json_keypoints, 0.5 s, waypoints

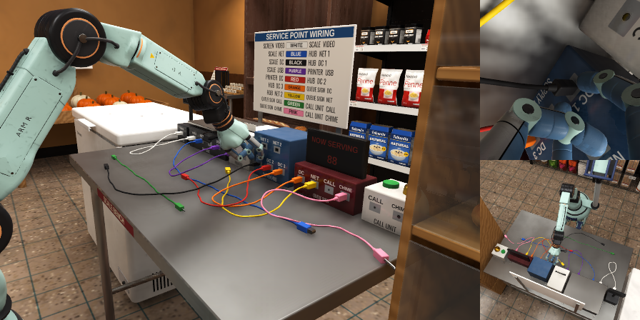R 665 67 854, 60 -1 -80, 80 -1 60, 35, tips 0 28 102, 19 15 147, -19 14 147. Base. Camera 31 -738 1153, 57 77 -28, 81 -59 1
{"arm": {"points": [592.3, 67.5, 949.2, 642.9, 66.9, 837.0, 686.6, 66.6, 870.1], "thumb": [0.0, 28.4, 102.4], "index": [19.0, 15.2, 147.1], "middle": [-18.9, 14.1, 147.3]}, "base": [0.0, 0.0, 0.000]}

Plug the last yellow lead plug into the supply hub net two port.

{"arm": {"points": [577.0, 64.9, 961.7, 625.6, 78.9, 849.7, 666.4, 91.2, 881.6], "thumb": [0.0, 28.1, 102.7], "index": [20.3, 12.0, 146.6], "middle": [-19.9, 11.5, 146.1]}, "base": [-0.1, 0.1, 0.000]}
